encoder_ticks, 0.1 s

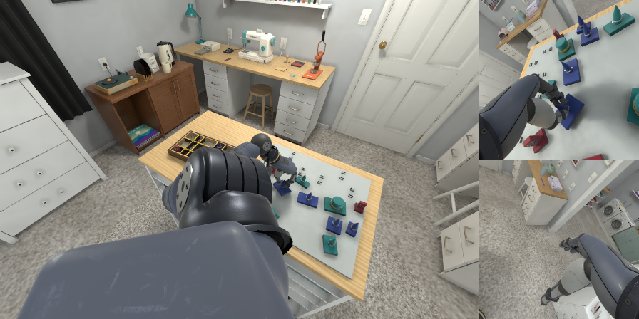R joints 103 39 -74 116 -107 98 -106, 496 -113 1293, 0 0 -100, 100 0 0, 96, tips 15 -12 123, 21 106 124, 4 106 125, -13 107 122, -28 104 102. L joints -28 31 42 106 64 -70 -40, 328 505 916, 1 0 -100, -97 23 -1, 9, tips 15 -34 124, 24 -57 125, 7 -59 125, -9 -40 59, -21 -40 53. Torso joints 829. Base. Head 79 46. Camera 65 79 1541, 13 68 -72, 98 -19 0
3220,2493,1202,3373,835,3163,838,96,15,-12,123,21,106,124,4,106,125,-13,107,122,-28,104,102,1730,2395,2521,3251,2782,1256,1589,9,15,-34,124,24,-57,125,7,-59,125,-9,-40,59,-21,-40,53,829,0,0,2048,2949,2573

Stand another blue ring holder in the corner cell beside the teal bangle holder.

3220,2493,1202,3374,835,3164,839,96,15,-12,123,21,106,124,4,106,125,-13,107,122,-28,104,102,1706,2408,2578,3270,2804,1230,1612,0,16,-44,121,23,-52,123,6,-54,123,-10,-41,57,-21,-40,52,829,0,0,2048,2948,2573
